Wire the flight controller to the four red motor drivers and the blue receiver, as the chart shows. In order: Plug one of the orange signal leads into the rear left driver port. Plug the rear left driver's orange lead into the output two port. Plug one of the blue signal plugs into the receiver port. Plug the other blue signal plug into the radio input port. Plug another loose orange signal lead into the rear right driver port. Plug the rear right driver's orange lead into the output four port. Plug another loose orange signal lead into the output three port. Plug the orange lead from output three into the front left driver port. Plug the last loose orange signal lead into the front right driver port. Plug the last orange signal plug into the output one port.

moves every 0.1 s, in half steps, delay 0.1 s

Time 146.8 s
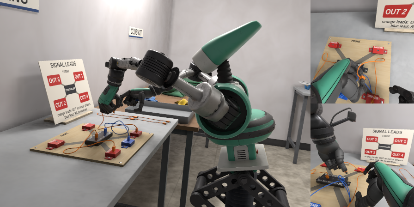C510 R476573602463579451408478533037t515511613i515583614m507543574r490540566l478539559e562532689 L462576587537585539581450531000t516463606i519445609m507455562r490457556l478458550e503518499

R485514467516466502500e481482486 L482506471490530523500
R485512467518466502500e477480481 L482508471490530523500
R484512470518466502500e477482481 L481508469491528525500
R485516472518466502500e477482479 L481508469491528525500
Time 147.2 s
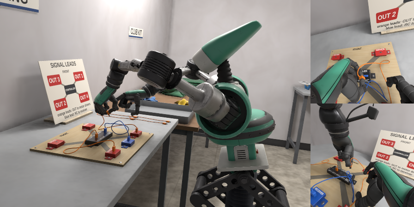C510 R473577595475585454404474506037t515511613i515583614m507543574r490540566l478539559e557529686 L458578580528593525593467515000t516463606i519445609m507455562r490457556l478458550e504519494

R489518477516468502500e481478479 L483508472490528523500
R494522485516470502500e484482481 L489514477490528523500
R497518493512476502500 L494522485490530523500
R499512498507484502500 L497530493490530523500
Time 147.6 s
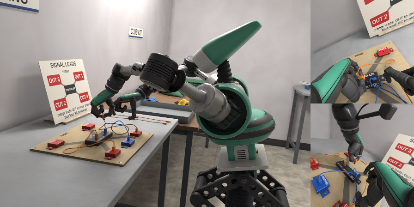C510 R471581591483590459406473480037t515511613i515583614m507543574r490540566l478539559e553525681 L454580574515598513599485496000t516463606i519445609m507455562r490457556l478458550e506520488

R500506500 L501536497490528523500e503504492
L503534501491524521500
L503526503493518516500
L503516501495512510500
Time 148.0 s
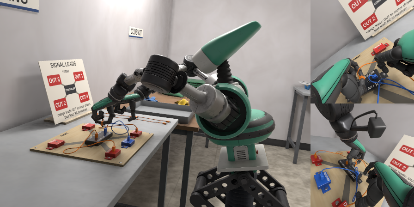C510 R471583591485590460407473475037t515511613i515583614m507543574r490540566l478539559e552525680 L454588573501600504597500477000t516463606i519445609m507455562r490457556l478458550e507521486

L502508499498506505500
L502502499501502502500
hold
hold
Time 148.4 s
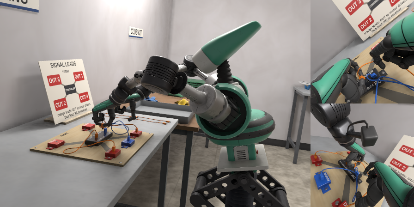C510 R471582591485590460407473475037t515511613i515583614m507543574r490540566l478539559e552525680 L454589573498600503596503473000t516463606i519445609m507455562r490457556l478458550e507522485

Rt505511503i506493504
Rt506528501
Rt505531499i504493504
Rt504532495i501493503
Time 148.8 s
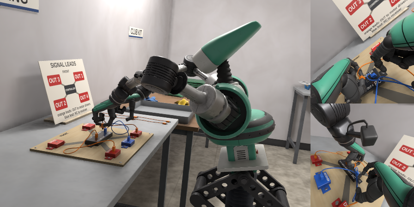C510 R471582591485590460407473475017t519528615i520577618m507543574r490540566l478539559e552525680 L454589573498600503596503473000t516463606i519445609m507455562r490457556l478458550e507522485

Rt504531491i500496503
Rt503530487i500500503
Rt503528483i500504503
Rt503520483i500505502
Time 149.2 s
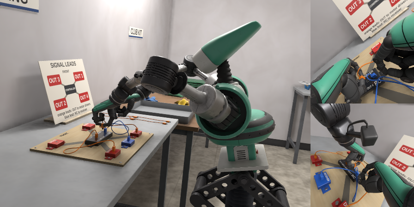C510 R471582591485590460407474475000t523566605i521574622m507543574r490540566l478539559e552525680 L454589573498600503596503473000t516463606i519445609m507455562r490457556l478458550e507522485

Rt503514485i500505502
Ri500505502
Ri500504501m500498501
Ri500504501
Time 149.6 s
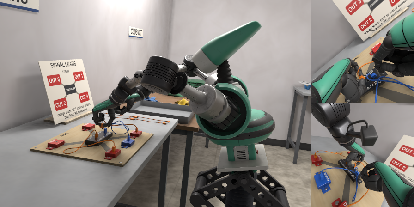C510 R471582591485590460407473475000t526577596i521584625m506545574r490540566l479540559e552525680 L454589573498600503596503473000t516463606i519445609m507455562r490457556l478458550e507522485

Ri499503501
Ri500501501 L500500500501494504500
Rt500504494i500501501 L501502497505488507500t506479487i505522481
Ri500501501 L501508497505486507500
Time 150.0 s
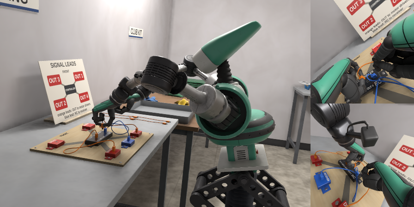C510 R471582591485590460407474475000t526580593i521591626m506544575r490540566l479540559e552525680 L453590573496600504597505476000t516463606i519445609m507455562r490457556l478458550e507522485

Ri500501501 L501516497505486507500
Ri500502501 L501520502
Ri500503501 L500518506
R500502494i500503500 L499510509
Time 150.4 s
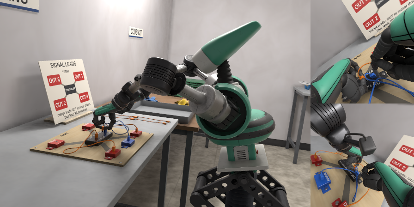C510 R471582591485590460407474475000t526580593i521599626m506544575r490540566l479540559e552525680 L453593573492599506598509483000t519464607i519446608m507455562r490457556l478458550e505523486

R496506484i500506499 L501504508
R492510475502500499500i500504499 L501500504
R492512469 L501498497
R491514467 L502498493
